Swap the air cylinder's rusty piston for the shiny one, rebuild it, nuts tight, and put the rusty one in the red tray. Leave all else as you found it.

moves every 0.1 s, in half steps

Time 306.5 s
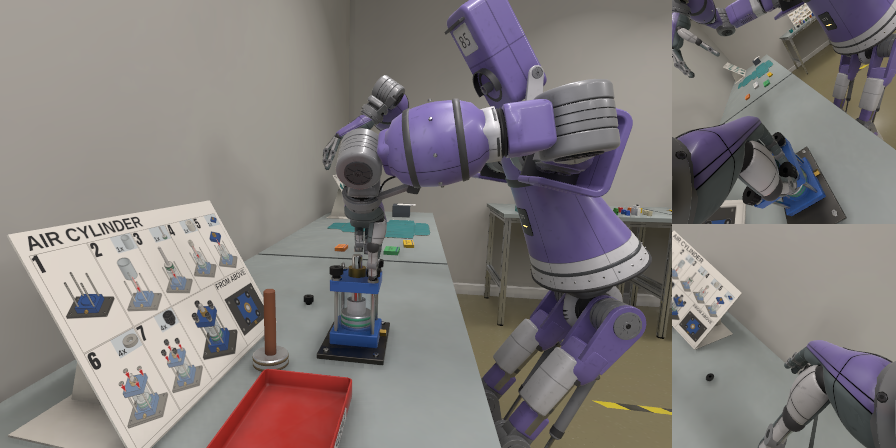C509 R509507528500600500400500503096t515488623i521606624m504606625r487607622e554483596 L517552426499600500478500403010t516471624i516437626m506455562r490457556e579491387

L500500500500552500500m500500501
L500500500499552498500t498491497i501510497e454492530
L500500500499554498500t498492498
L500500500500554500500t498490497i502512496
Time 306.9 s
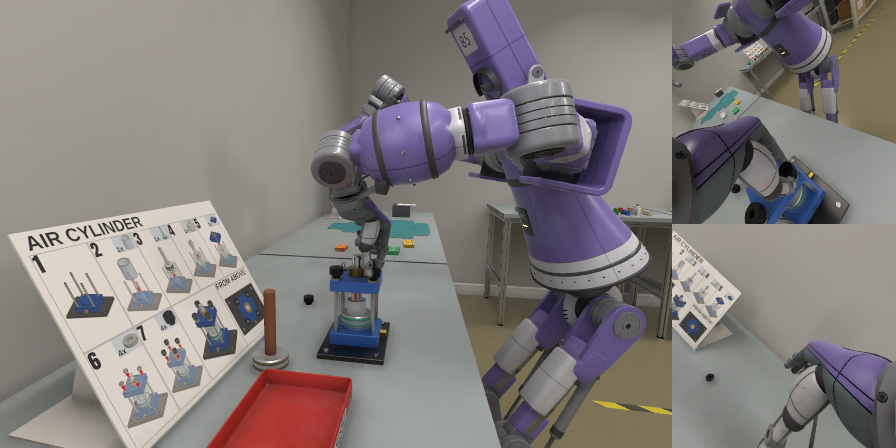C509 R509507528500600500400500503096t515488623i521606624m504606625r487607622e554483596 L517552426500600500441500419009t516470624i515437626m506455563r490457556e570490393

L500500500498552501500t498491498i502511497
L500500500498552501500t498489497i502512496e466494528
L500500500499554498500t498487497i503514496e468486531
L500500500499554498500t498486496i503516495
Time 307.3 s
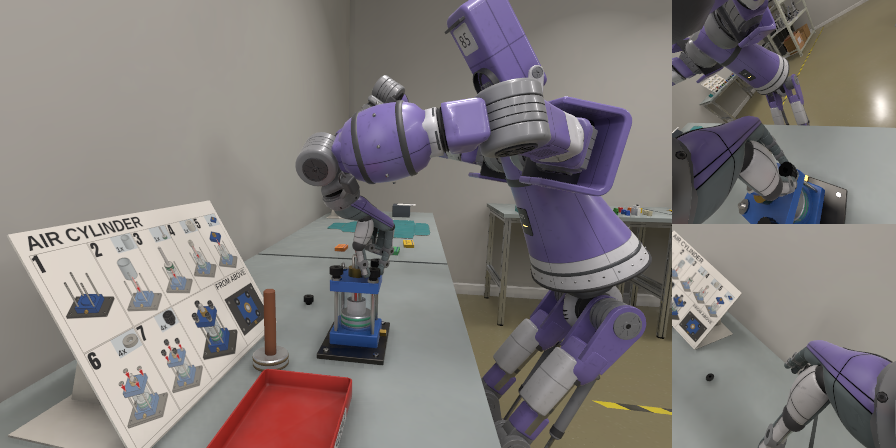C509 R509507528500600500400500503096t515488623i521606624m504606625r487607622e554483596 L517552426500600500414500449009t516470624i516437626m506455563r490457556e563489399

L500500500500548500500t498484495i503518494
L500500500498534501500t498482494i503520493
L500500500498522501500t497483494
L500500500500520500500e492490509
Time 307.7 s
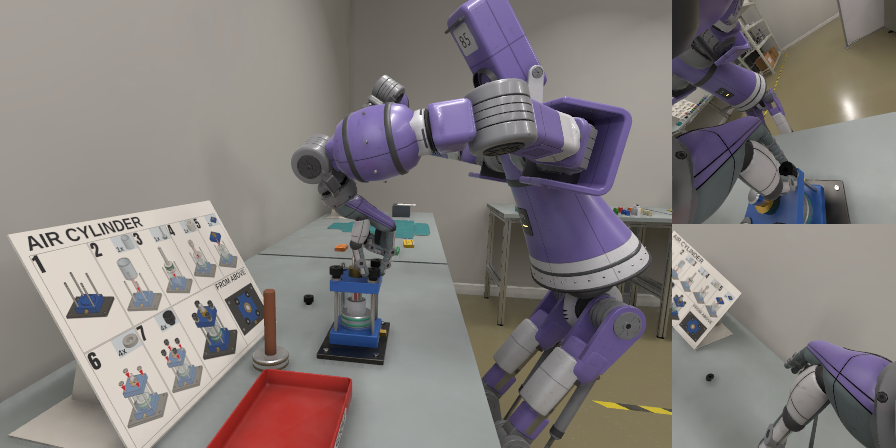C509 R509507527500600500400500503096t515488623i521606624m504606625r487607622e554483596 L517552426499600500404499471008t517469624i515437626m506455563r490457556e560489402

L500500500499518498500t496483494
L500500500499518498500
L500500500500518500500
L500500500500494500500
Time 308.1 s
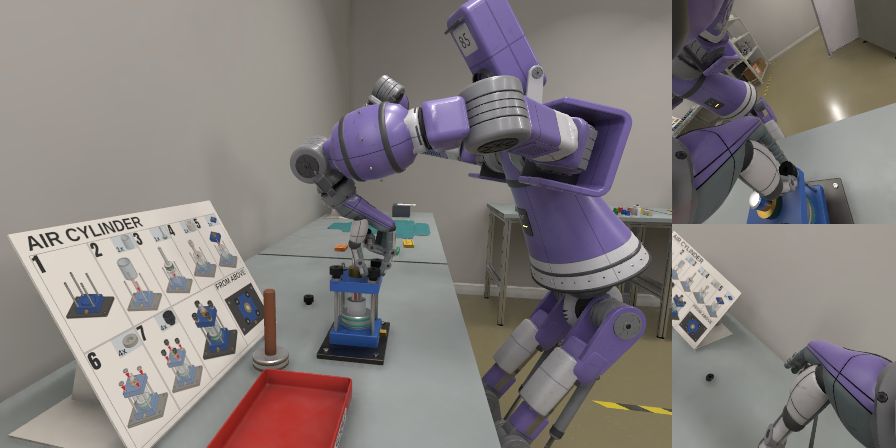C509 R509507528500600500400500503096t515488623i521606624m504606625r487607622e554483596 L517552426500600500402500482008t517469624i515437626m506455563r490457556e558488404

hold
hold
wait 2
L500500500500498500500t497490497i502513496
Lt499498500i500502500
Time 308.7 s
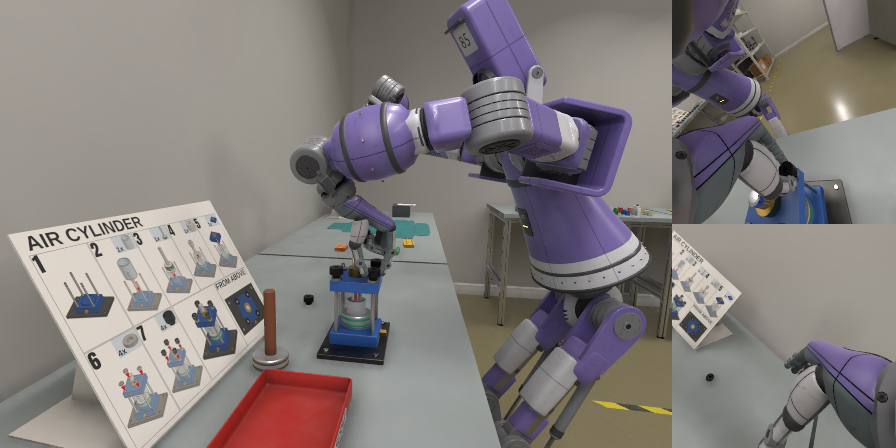C509 R509507527500600500400500503096t515488623i521606624m504606625r487607622e554483596 L517552426500600500403500476009t517469624i515437626m506455563r490457556e559488403

L500500500500502500500t500501500i500499500
L500498500500506500500t500501500i500499500
L500490500t500502500i500498500
L500478500500498500500t500502500i500498500
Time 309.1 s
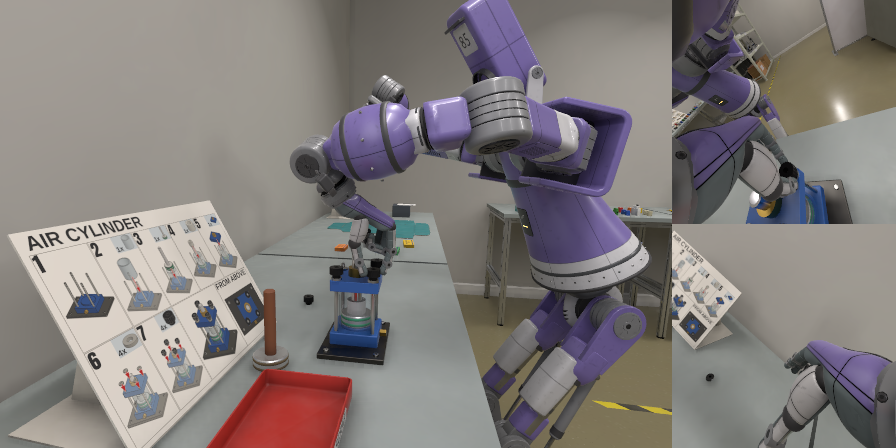C509 R509507527500600500400500503096t515488623i521606624m504606625r487607622e554483596 L517551426500600500402500478012t517472624i515434626m506455563r490457556e558488403

L500460500500486500500t499506500i500494500m500501503r500501503
L497450505500472500500r500502506
L484454527500442500500m500501507r500503507e507480496
L472466553500416500500t499501500m500501507r500502506e507484496
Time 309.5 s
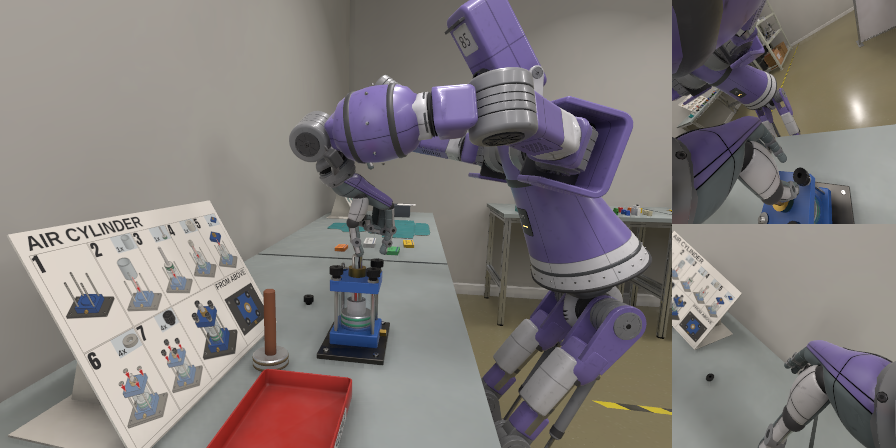C509 R509507527500600500400500503096t515488623i521606624m504606625r487607622e554483596 L516542429500600500411500455020t516477624i515428626m506456567r490459562e560484402

L461488574500410500500m500500503e502494499
L456508584500414500500i500501499m500500502r500500502e498502501
L453518589501418502500m500500502e500502500
L452518590501416502500e500498500
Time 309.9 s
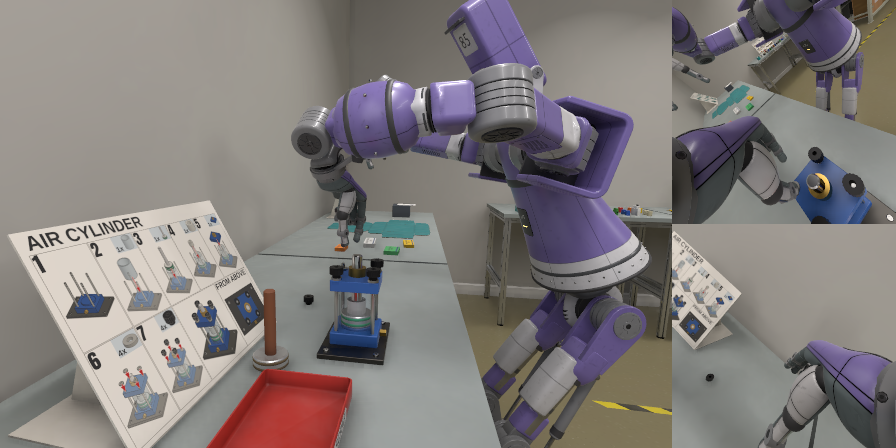C509 R509507527500600500400500503096t515488623i521606624m504606625r487607622e554483596 L506542446500600499457499410020t515477624i515429625m506457572r490460565e560484403

L453520589501418502500m500500502e498496501
L454518591501418502500
L453518589501416502500
L453520589503416503500
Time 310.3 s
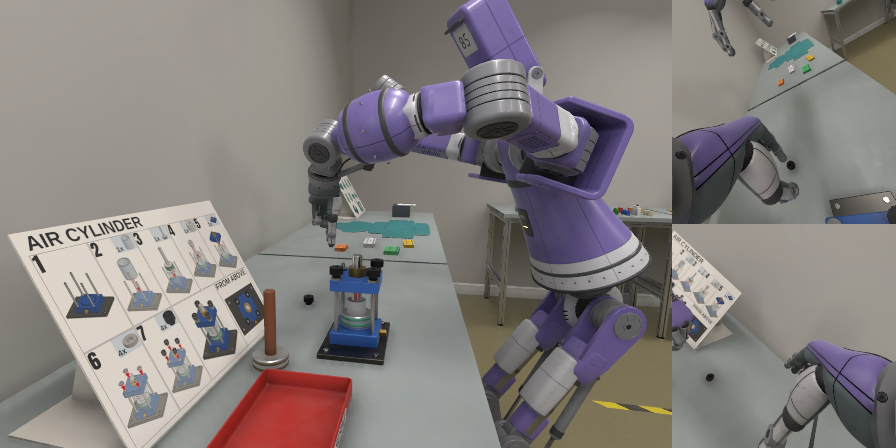C509 R509507527500600500400500503096t515488623i521606624m504606625r487607622e554484596 L496546465502600499518498402020t515477624i515429625m506457574r490460565e558482405

L459522581501422504500
L464526571500428503500
L471528560501434502500
L481528538501450504500
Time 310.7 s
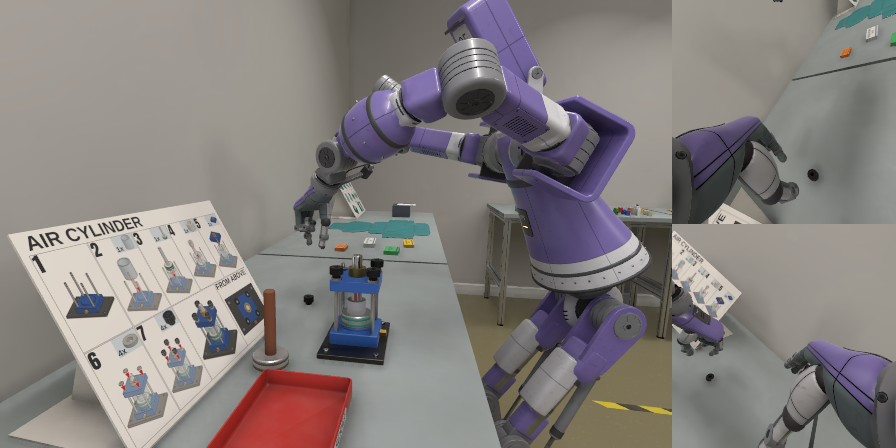C509 R509507527500600500400500503096t515488623i521606624m504606625r487607622e554484596 L488551481502600499567498426020t515477624i515429625m506457574r490460565e552471418

L489528521500462503500e485450571
L493526514498466501500e487478552
L492526515500466500500e485496540
L492528518501466502500e484508530
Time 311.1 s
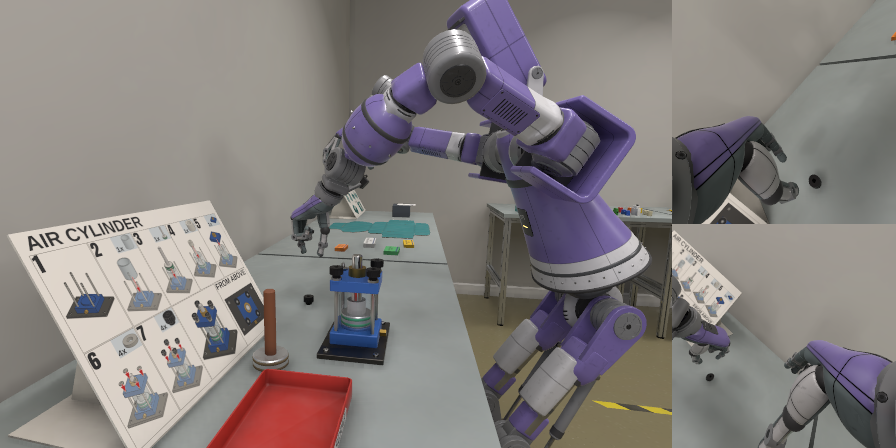C509 R509507527500600500400500503096t515488623i521606624m504606625r487607622e554483596 L486557485501600499584499447020t515477624i515429625m506457574r490460565e549465430

L492536518500458500500e479536513
L492562515500440500500e471584494
Re502500499 L491570508500434503500e469604492
L494554502501450504500e479586497
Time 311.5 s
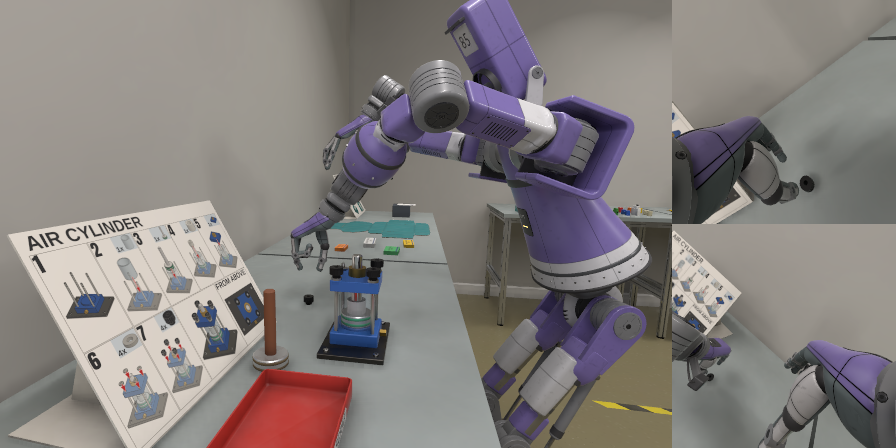C509 R509507528500600500400500503096t515488623i521606624m504606625r487607622e554483596 L484569488501600500599499484020t515477624i515429625m506457574r490460566e543479431

L497530500500472503500e490550501
L503516500500486500500
L498498501
hold
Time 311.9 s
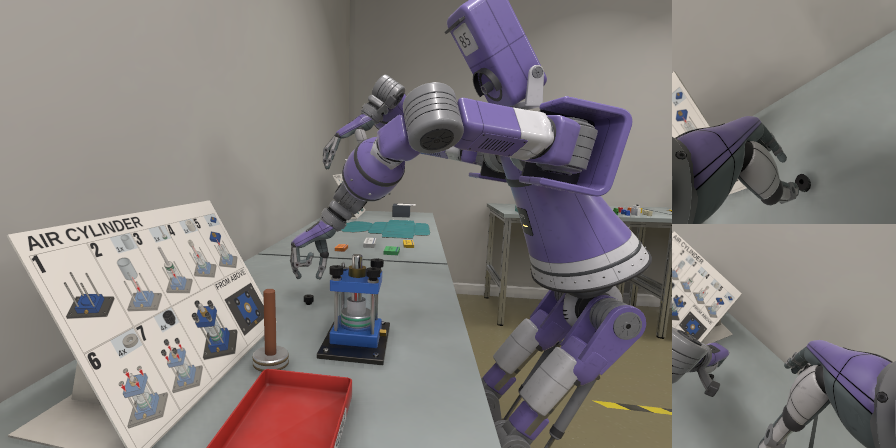C509 R509507527500600500400500503096t515488623i521606624m504606625r487607622e554484596 L484572488500600500600500497020t515477624i515429625m506457574r490460566e542486431

hold
hold
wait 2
L500516500e499520496
L500532500e499538490
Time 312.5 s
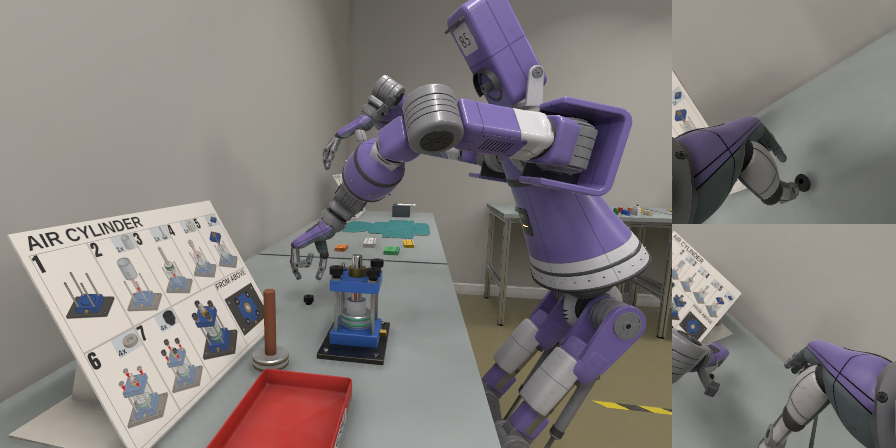C509 R509507528500600500400500503096t515488623i521606624m504606625r487607622e554484596 L484574488500600500600500497020t515477624i515429625m506457574r490460566e542487431

L500546500
L500552500
L501548502
L500536500
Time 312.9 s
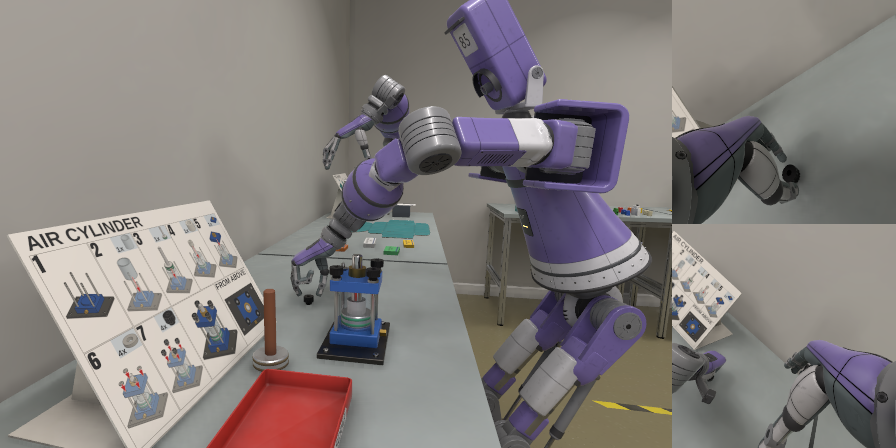C509 R509507528500600500400500503096t515488623i521606624m504606625r487607622e554484596 L484584488500600500600500497020t515477624i515429625m506457574r490460566e541496431

L500518500
hold
hold
Lt500497500i500502500
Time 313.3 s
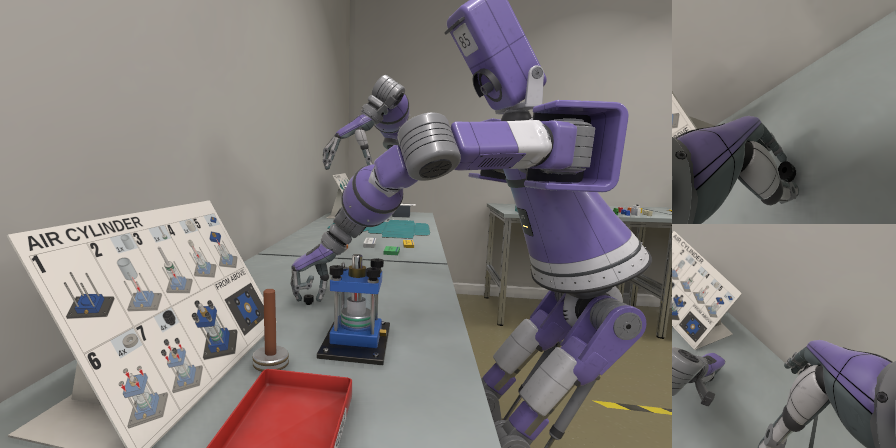C509 R509507527500600500400500503096t515488623i521606624m504606625r487607622e554484595 L484587488500600500600500497020t515477624i515429625m506457574r490460566e541498432

Lt500491500i500507500
Lt500495500
Lt500495499i500504499m500499500
Lt500491498i501508498m500500497r500500497
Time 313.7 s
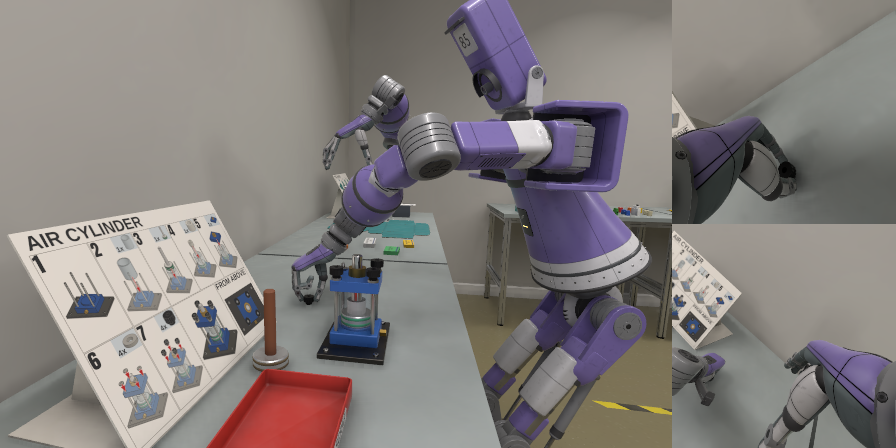C509 R509507527500600500400500503096t515488623i521606624m504606625r487607622e554484595 L484587488500600500600500497010t515471624i515434625m506457573r490460565e541498432

Lt501488497i502510498
Lt500490497m500500497r500500497
Lt500490497i501510497m500500497r500500497
Li501511497m500500497
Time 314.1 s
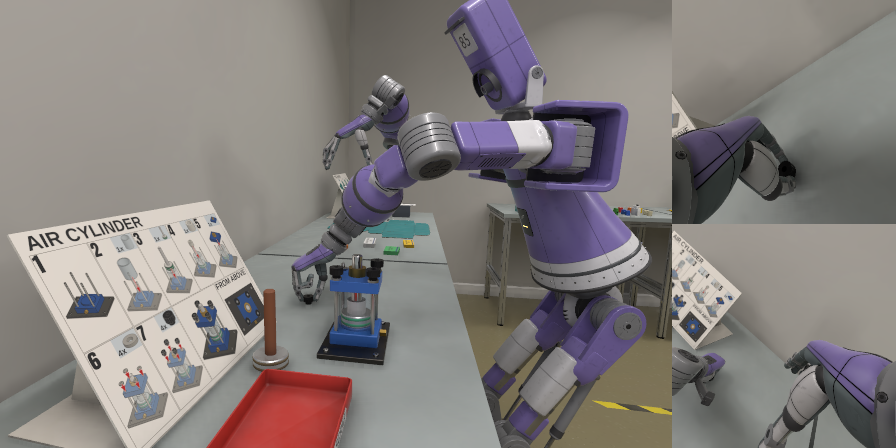C509 R509507527500600500400500503096t515488623i521606624m504606625r487607622e554484595 L484587488500600500600500497008t515469624i516435625m507457569r490460561e541498432

Lm500500497r500499497
Lt501490497m500500497r500499497
L500498500
L500488500500496500500m500500497r500499498
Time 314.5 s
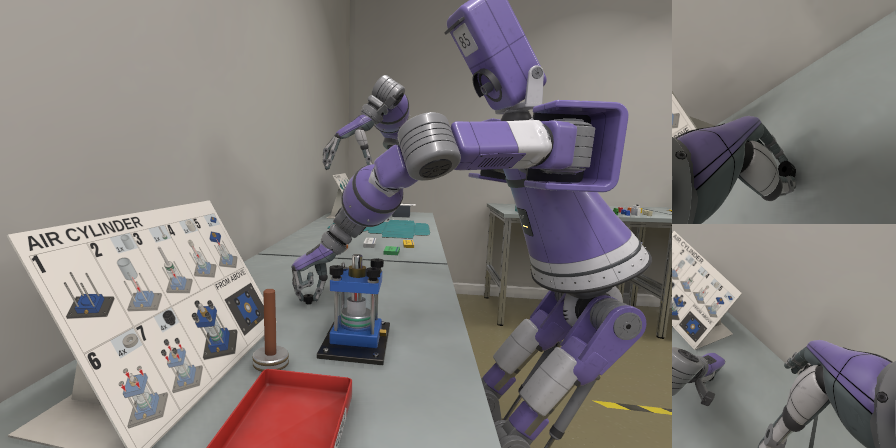C509 R509507527500600500400500503096t515488623i521606624m504606625r487607622e554484596 L484586488500600500600500497008t515469624i516435625m507457566r490459558e541498432

L500474497500488500500
L508456482500462500500e500474500
L518442463500436500500t501490498m500499499r500499499e502464499
L526438445499420498500e505464493
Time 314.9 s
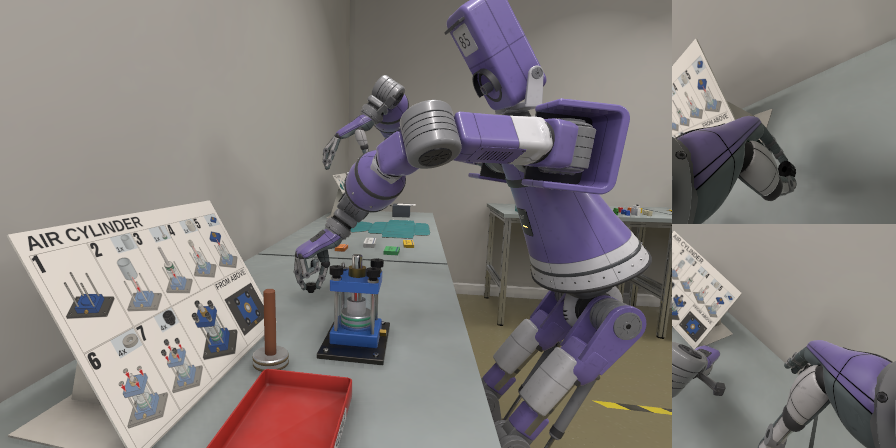C509 R509507528500600500400500503096t515488623i521606624m504606625r487607622e554484595 L487576482500600501595500532009t516469624i516435625m507456563r490457556e542493431

L531438433499412498500e505468493
L533442431499414498500e506470492
L534438430499410498500
L533440431499412498500
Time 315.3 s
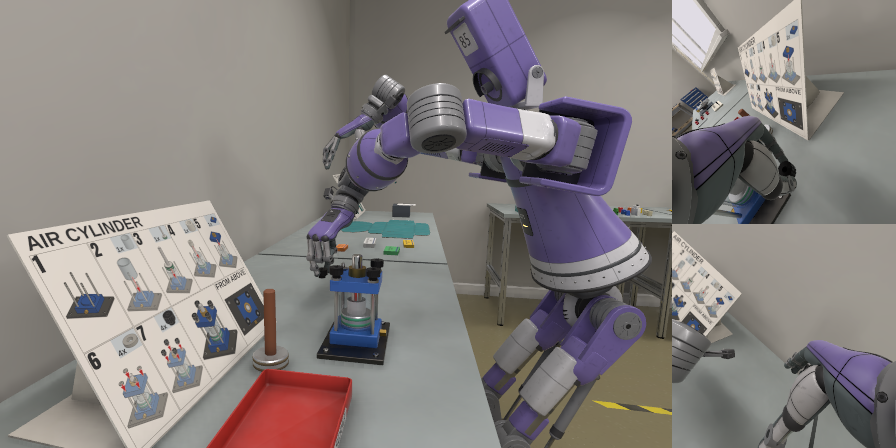C509 R509507527500600500400500503096t515488623i521606624m504606625r487607622e554484596 L494562467500600501554499584009t516469624i516435625m507456563r490457556e543486428

L533440431499412498500e508480488
L533440431499412498500e508480488
L533440431497412497500e511470488
L531446433497414497500e512460489
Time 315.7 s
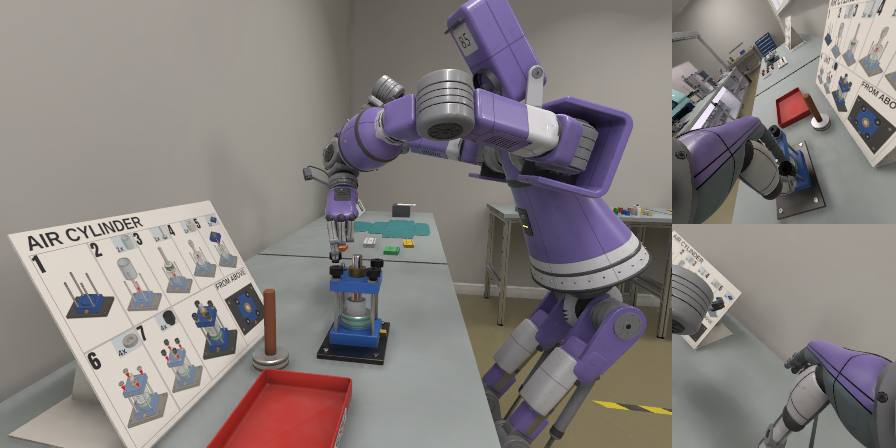C509 R509507527500600500400500503096t515488623i521606624m504606625r487607622e554484596 L501550452500600500492500600009t516469624i516435625m507456563r490457556e546481424

Re500498500 L525456444499422498500e513460494
L515484466499442498500e503484503
L507510486499464498500
L502512496500480500500
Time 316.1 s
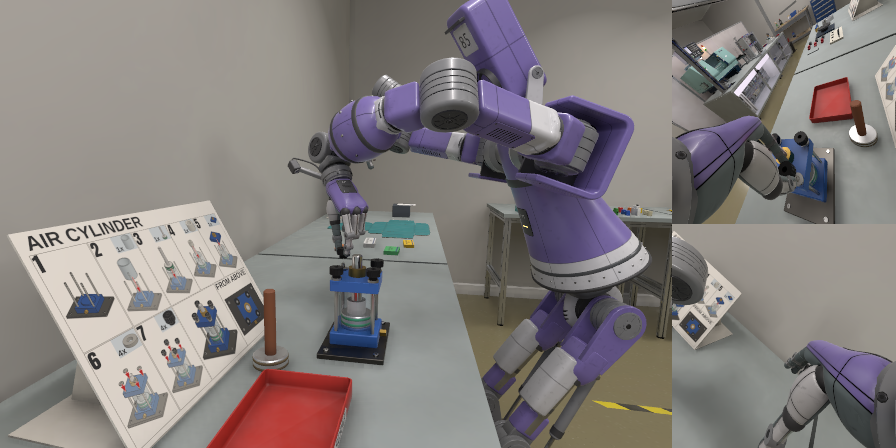C509 R509507527500600500400500503096t515488623i521606624m504606625r487607622e554484596 L504547446500600500457500590009t516469624i516435625m507456563r490457556e547477424

hold
hold
hold
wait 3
L501502502
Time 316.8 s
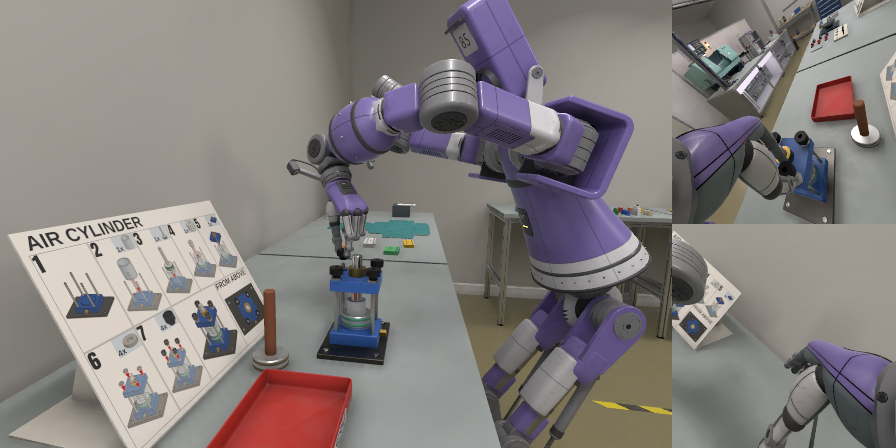C509 R509507527500600500400500503096t515488623i521606624m504606625r487607622e554484596 L504547446500600500454500589009t516469624i516435625m507456563r490457556e547478424

L500504503
L500504503
L500506500
L500508500
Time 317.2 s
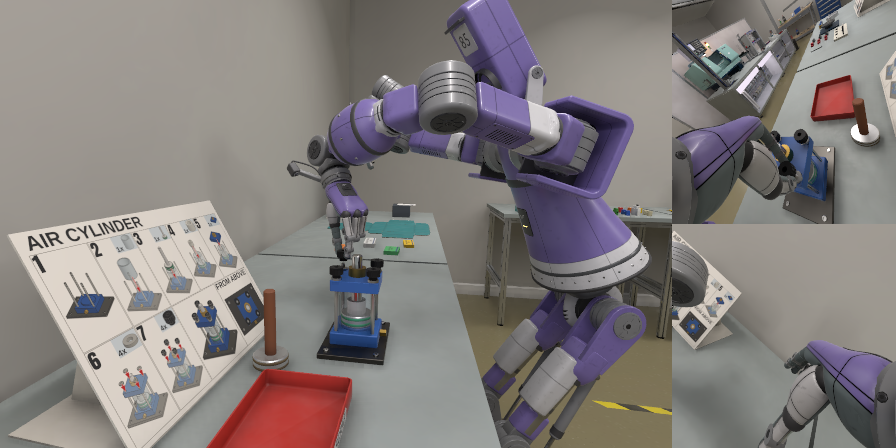C509 R509507528500600500400500503096t515488623i521606624m504606625r487607622e554484596 L504548446500600500454500589009t516469624i516435625m507456563r490457556e546478424

L500510500
L500508500
L500508500
L500508500
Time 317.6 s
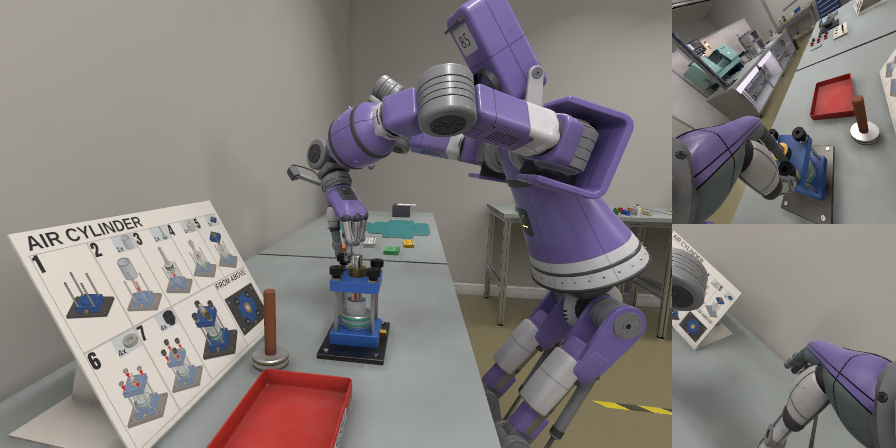C509 R509507527500600500400500503096t515488623i521606624m504606625r487607622e554484596 L504550446500600500454500589009t516469624i516435625m507456563r490457556e546479424

L500508500
L500506500
L500504500
L500500500
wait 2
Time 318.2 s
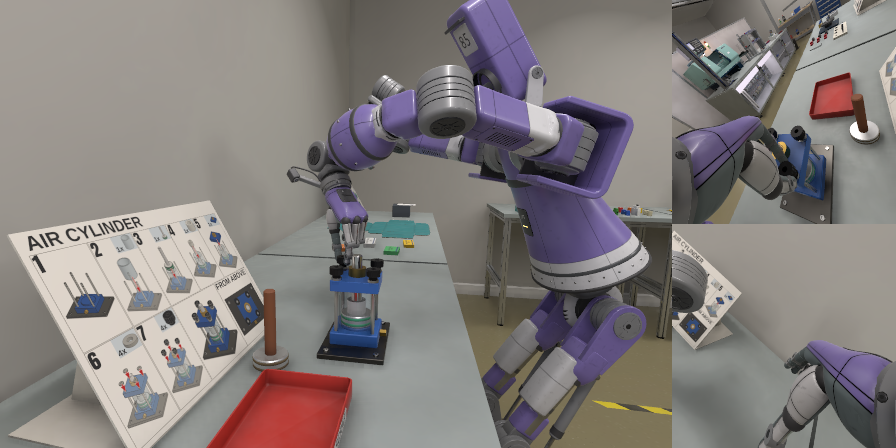C509 R509507527500600500400500503096t515488623i521606624m504606625r487607622e554484596 L504551446500600500454500589009t516469624i516435625m507456563r490457556e546480424

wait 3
L500500500500504500500
L500500500499524498500
L500500500499548498500
L500500500500578500500
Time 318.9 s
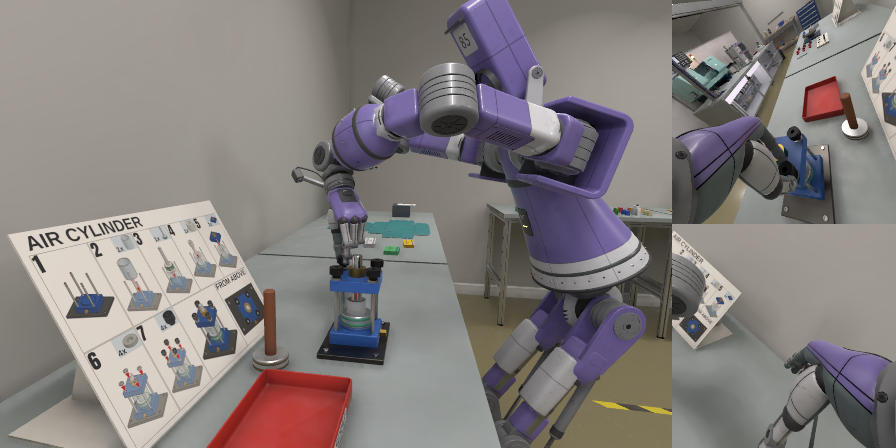C509 R509507528500600500400500503096t515488623i521606624m504606625r487607622e554484596 L504551446500600500472501596009t517469624i516436625m507456563r490457556e547479423

L500502500500602500500e533474453
L500502500500612500500
L500502500500614500500
L500502500502614499500e564516412
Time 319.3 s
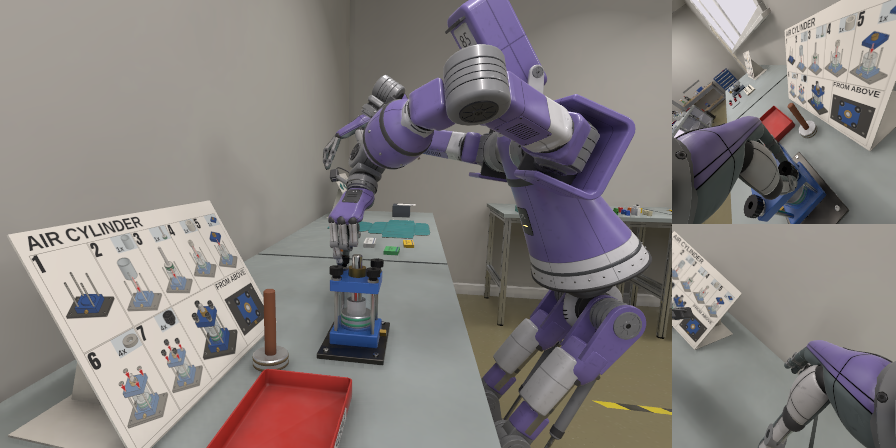C509 R510507528500600500400500503096t515488623i521606624m504606625r487607622e554484596 L504551446500600499541501591009t516469624i515435625m507456563r490457556e556475410

L500502500502614499500e574538406
L500500500501612502500
L500500500501612502500
L500502500501600502500t499490497m500499499
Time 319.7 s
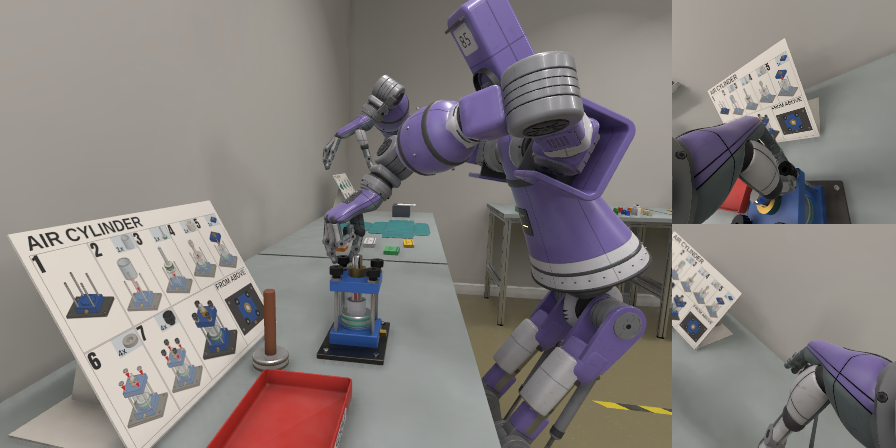C509 R509507527500600500400500503096t515488623i521606624m504606625r487607622e554484596 L504551446500600499598500518009t516469624i515435625m507456563r490457556e572483392

L500502500503592500500
L500500500502584499500
L500500500500574500500e517498493
L498500501500572500500
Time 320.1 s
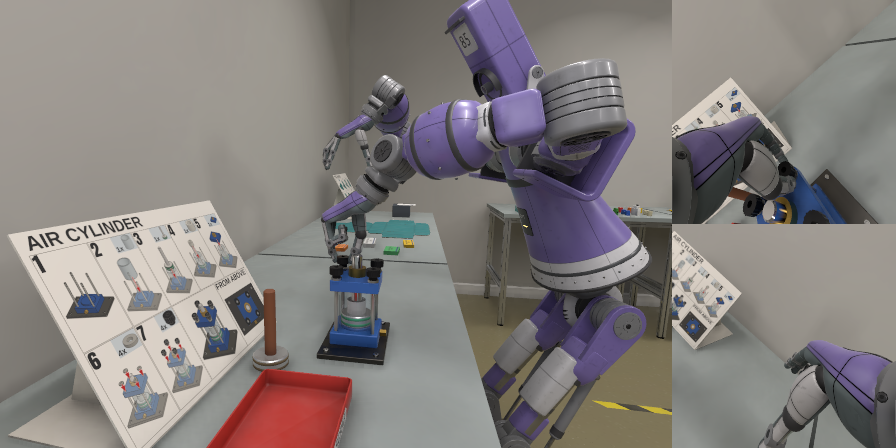C509 R509507527500600500400500503096t515488623i521606624m504606625r487607622e554484596 L504551446500600500592500462009t515469624i515435625m507455562r490457556e580485387

L498500501500572500500
L497500500501574502500
L498500501501574502500
L498500501500580500500
